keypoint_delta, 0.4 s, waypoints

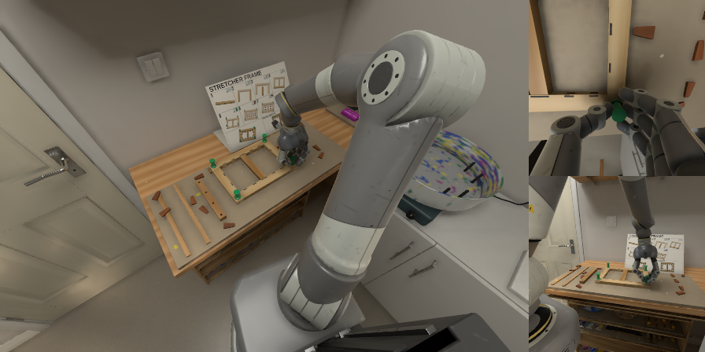R 114 618 585, 12 99 8, 80 -14 59, 10, tips 0 -17 175, 30 12 176, 0 17 179, -30 11 176. Camera 691, 0 78 63, 100 0 0

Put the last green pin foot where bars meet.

R500506500508499506492502494t500505498i500500500m500490496r500500500
